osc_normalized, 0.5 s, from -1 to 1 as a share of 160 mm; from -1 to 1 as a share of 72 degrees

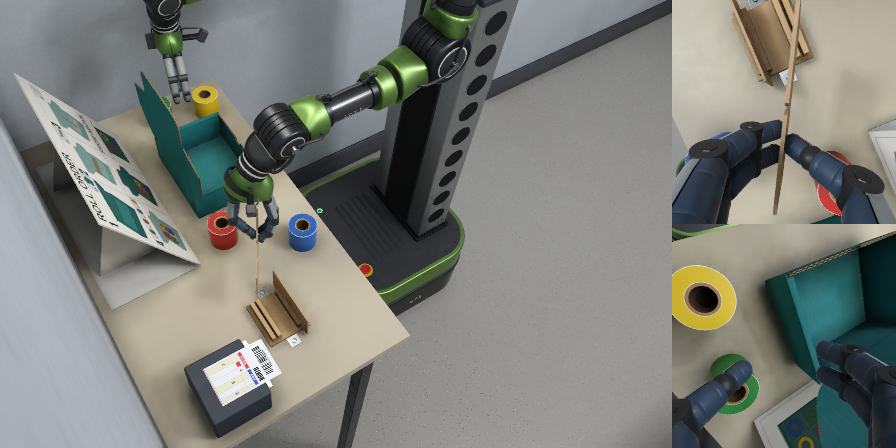R 541 -150 126, 11 41 -91, 23 88 42, 53, tips 0 -36 145, 12 35 147, -12 35 147. L 575 263 113, 4 25 -97, 88 -47 -8, 0, tips 0 7 144, 12 -7 146, -12 -7 146. Base. Camera 879 905 1152, -35 -46 -82, -84 54 6

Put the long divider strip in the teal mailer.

[0.000, 0.000, 0.000, 0.000, 0.000, 0.000, 0.16, 0.000, 0.000, 0.000, 0.000, 0.000, 0.000, 0.000, 0.000, 0.000, -0.347, -0.625, 0.182, 0.012, 0.099, -0.582, 1.00, 0.000, 0.000, 0.000, 0.000, 0.000, 0.000, 0.000, 0.000, 0.000, 0.000, 0.000, 0.000]
